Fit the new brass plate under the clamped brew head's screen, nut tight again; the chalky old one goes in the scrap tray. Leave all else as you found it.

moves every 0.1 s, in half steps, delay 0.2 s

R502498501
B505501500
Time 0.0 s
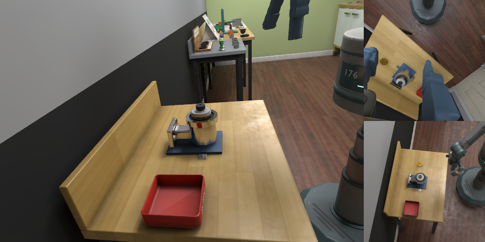C527 R562532394500600500528500404090e633415430

B516503500
B532507500
B545509500
R497500498 B553511500
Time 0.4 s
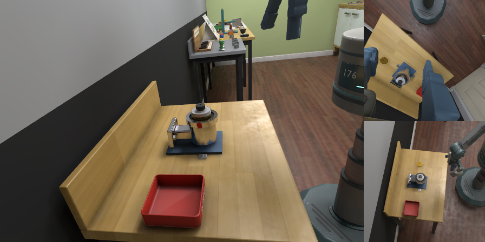C527 R557532392500600500528500404090e627415427

B553511500
B547510500
B534507500
B518503500
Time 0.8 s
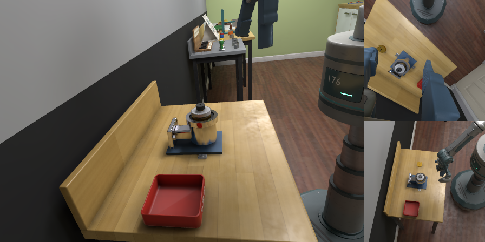C527 R537533381501600500528500404090e608415418

hold
hold
hold
hold
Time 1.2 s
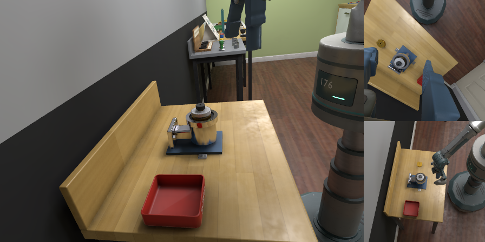C527 R535532380500600500528500404090e605414416

hold
hold
hold
hold
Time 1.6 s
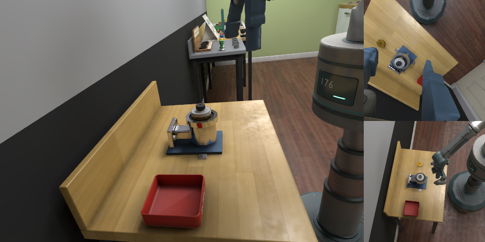C527 R534532379500600500528500404090e604415416

hold
R480512509500532500500
R457526515500564500500
R442538519500590500500
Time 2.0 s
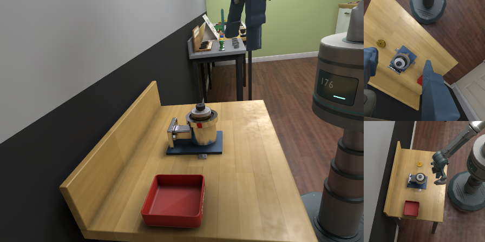C527 R533533380500600500521500402090e603415416

R441538521500600500489
R445536526499606502500
R449532527501606503477
R454532530501606503500
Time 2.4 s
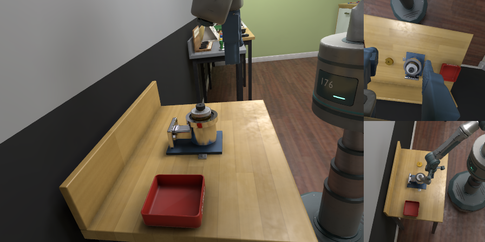C527 R520541384501600500454501411084e592422415

R456532531501606503488
R458532532501606503500
R462532533502606501491
R465532535500606500500
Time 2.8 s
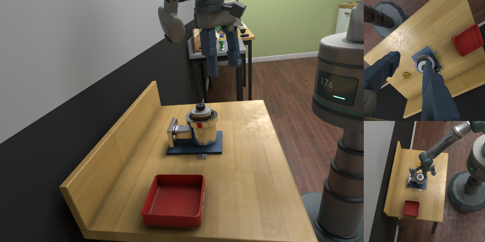C527 R511548390500600500406500466055e584427416

R467534536499606502500
R467536536501606503500
R469540532502604501500
R471540529500592500500
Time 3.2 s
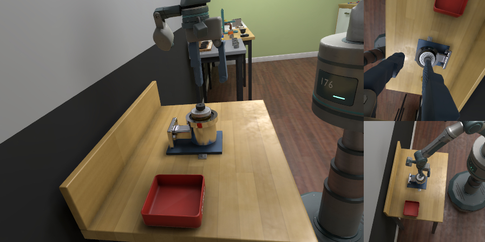C527 R503556397500600500408500540046e577433418

R477534524500574500500
R487518516501542503500
R498506506502516501500
hold
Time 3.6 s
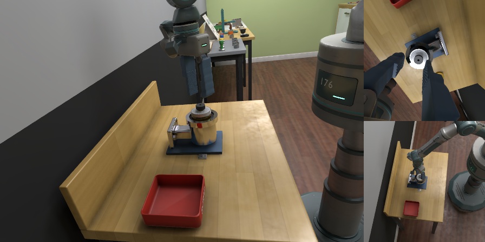C527 R498563402500600500441500581046e571438419

hold
hold
hold
R503496499
R504494501
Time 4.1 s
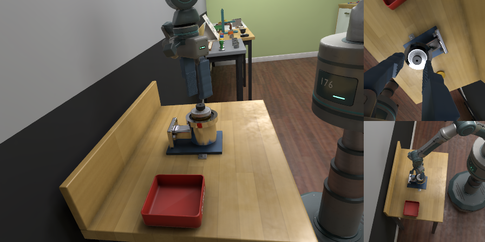C527 R498563402500600500442500581046e571439419

hold
hold
hold
R506502499
R508508498499500502497
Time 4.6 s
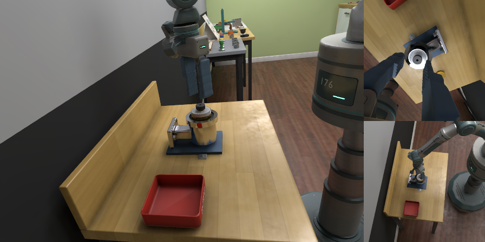C527 R499563402500600500442500581046e571438419

R508518498
R507524500500500500494
R506530499
R503530499
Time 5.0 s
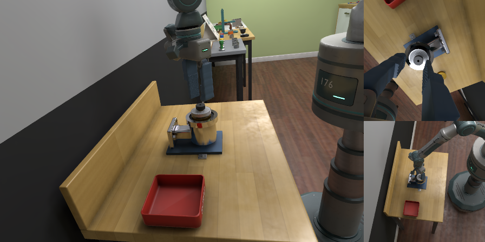C527 R500566402500600500442500581040e570439419

R503526499
R502518501499500502495
R506512499
R507506497
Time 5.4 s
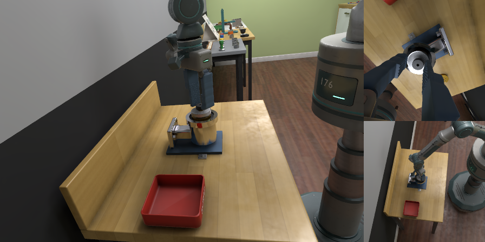C527 R500572401500600500442500581035e568442418

hold
hold
R503498499500500500466
hold
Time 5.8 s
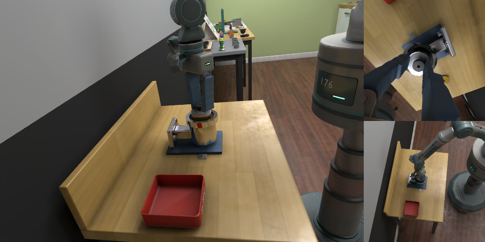C527 R500573401500600500442500581035e568442418

hold
hold
hold
hold
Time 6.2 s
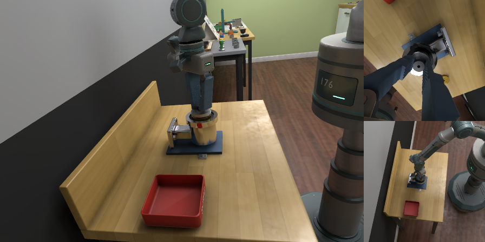C527 R500573401499600500442499581025e568442418

R498498496500452500500
R495498492500404500500
R496498488500378500500
R497498486500376500500
R500498486501374498500
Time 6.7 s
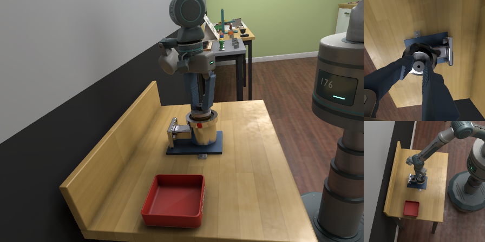C527 R499573400499600500408499540025e568443417

R504498486500372500500
R507498486500372500500
R510498488500374500500
R512498489500374500500
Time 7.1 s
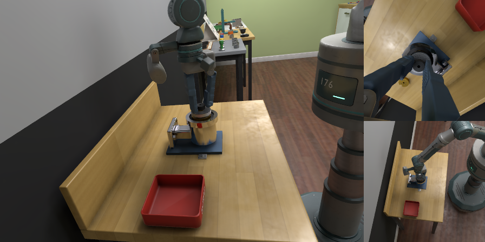C527 R499573397500600500412500453025e568443416

R514498493500374500500
R516498494500374500500
R517498497502374501500
R516498501502374501500
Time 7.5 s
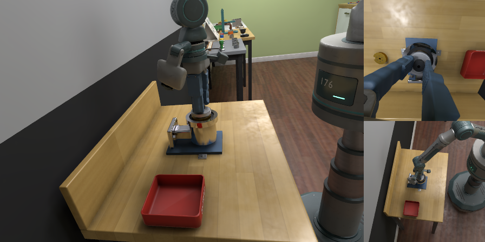C527 R502573395500600499481499402025e569443415

R517498504503374499500
R514498507503374499500
R513498509503372499500
R510498511503372499500
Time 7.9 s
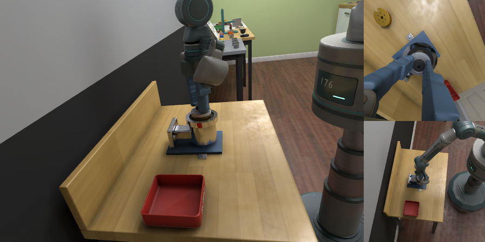C527 R504573396500600499565499424025e570441415

R508498513502374501500
R506498513503374502500
R501498513503374502500
R498498513502372501500
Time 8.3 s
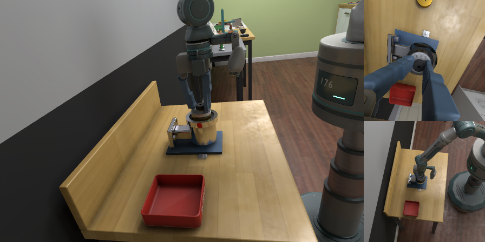C527 R505573399501600499600500503025e570440417

R495498511501376503500
R495498508501398503500
R497498505501426503510
R499498504501458503500
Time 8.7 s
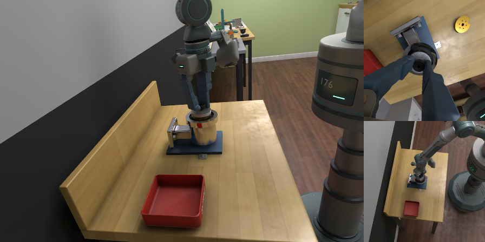C527 R504573401501600500565500576025e569441418

R502498504
hold
hold
hold
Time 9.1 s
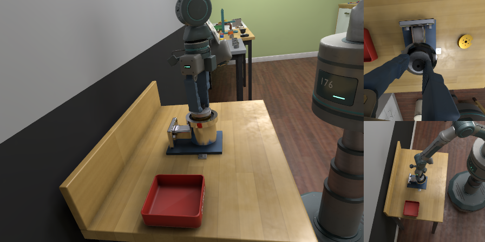C527 R504573402500600500550500587035e569441418

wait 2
R508496498500544500500
R512496493500588500500
R512498489500612500500
R510500488500616500500
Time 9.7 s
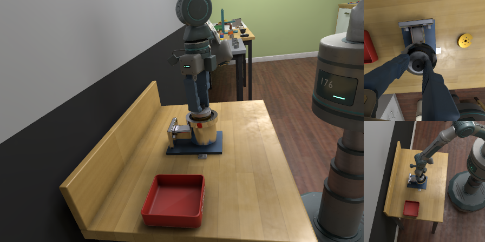C527 R505573401500600500566500575035e570440418

R507498486500616500500
R505498484499616502500
R501498484499616502500
R499498487498618499500
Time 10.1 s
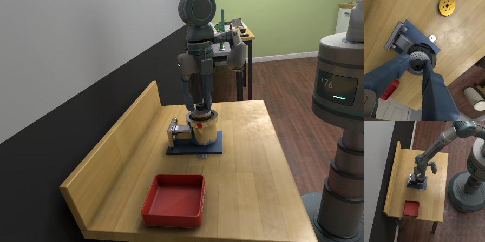C527 R506573398500600501600500504035e571440416

R493498488498618499500
R492498490499616502500
R489496491499616502500
R489496495499616502500
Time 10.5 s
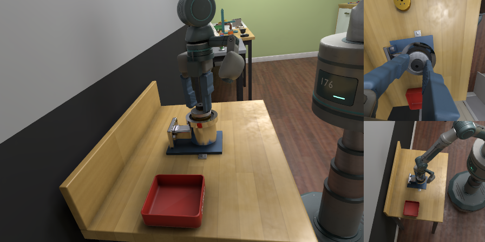C527 R505573396500600500571500429035e570441415

R487498498500618500500
R486498500500618500500
R486498503499616502500
R488498507499616502500
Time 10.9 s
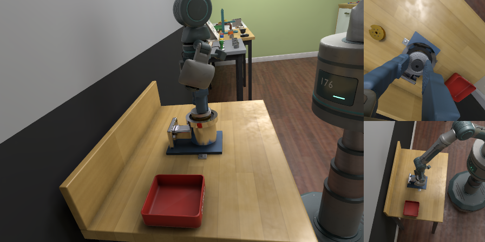C527 R502573395500600501496501400035e568443414

R491498511499616502500
R492498512500616500500
R494496513500616500500
R496496514500618500500
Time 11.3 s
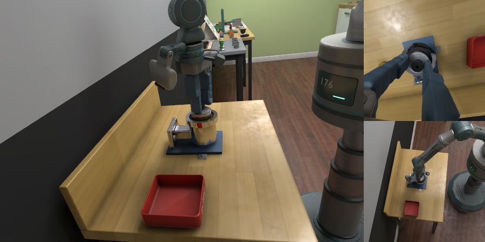C527 R499573396500600500424500435035e567444415

R499496516499618502500
R503498517499616502500
R506498516500616500500
R508498513500612500500
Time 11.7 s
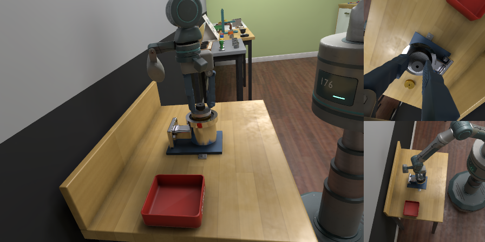C527 R498573399500600500401500513035e567444417

R512498508500594500500
R512496503500570500465
R509496501500538500500
hold
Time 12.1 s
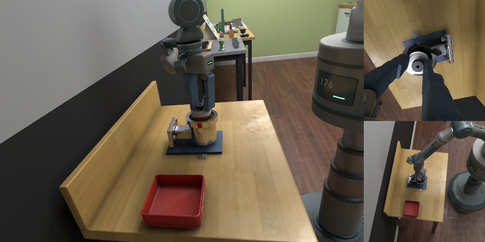C527 R500573401500600499434500575035e568443418

hold
hold
hold
R501498496501452498500
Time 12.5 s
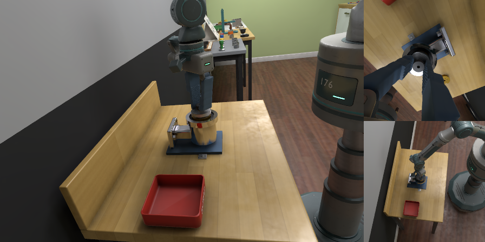C527 R500573401499600500443499582026e568442418

R498498492501404498500
R496498488501378498500
R499498487500374500500
R502498487498370499500
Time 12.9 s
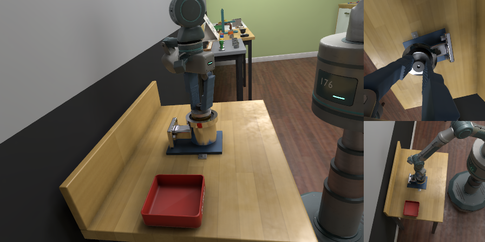C527 R499573400500600500415499552025e568443417

R504498486501372498500
R506498487501372498500
R510498488501374498500
R511498490499374497500
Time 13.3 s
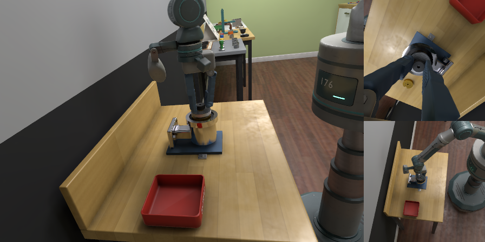C527 R499573397499600501406500465026e568443416

R514498493501374498500
R515498495501374498500
R516498498501374498500
R516498501501372498500
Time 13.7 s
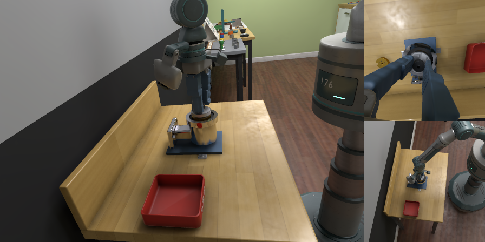C527 R501573395499600500468500405026e569442415

R515498503503372499500
R513498506503374499500
R512496508503374499500
R510496511502372501500
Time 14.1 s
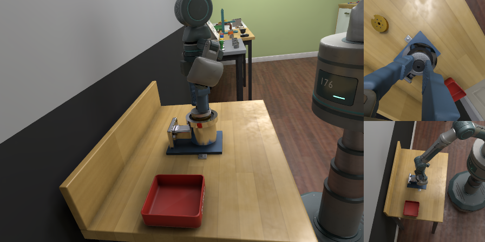C527 R504573396500600499555499416026e570441415

R507496512502372501500
R504496512502374501500
R501496513502374501500
R500496512501372503500
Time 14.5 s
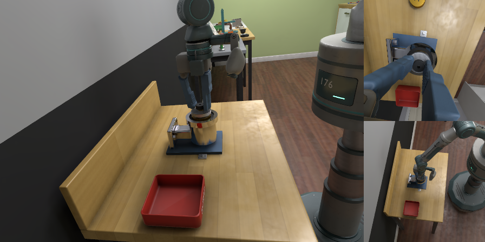C527 R505573398501600499600499490026e570440417

R496496509501376503500
R496496507501398503500
R498496503501424503510
R501496503501458503509
